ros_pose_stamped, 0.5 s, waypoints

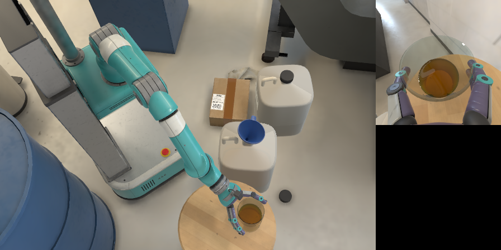R 135 -705 704, 25 -83 -50, -96 -29 1, 104, tips 0 -60 122, 10 59 123, -10 59 123. Camera -82 -907 1857, 17 44 -88, 83 -54 -11
pose: {position: {x: 0.1351, y: -0.7055, z: 0.7038}, orientation: {x: 0.697, y: -0.515, z: 0.399, w: 0.300}}
gripper: {position: 0.1041}
thumb: {thumb_x: 0.0000, thumb_y: -0.0597, thumb_z: 0.1224}
index: {index_x: 0.0097, index_y: 0.0588, index_z: 0.1234}
middle: {middle_x: -0.0097, middle_y: 0.0588, middle_z: 0.1234}

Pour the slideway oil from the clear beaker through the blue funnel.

pose: {position: {x: 0.1350, y: -0.7055, z: 0.7038}, orientation: {x: 0.693, y: -0.520, z: 0.400, w: 0.299}}
gripper: {position: 0.0795}
thumb: {thumb_x: 0.0000, thumb_y: -0.0464, thumb_z: 0.1226}
index: {index_x: 0.0097, index_y: 0.0461, index_z: 0.1236}
middle: {middle_x: -0.0097, middle_y: 0.0461, middle_z: 0.1236}
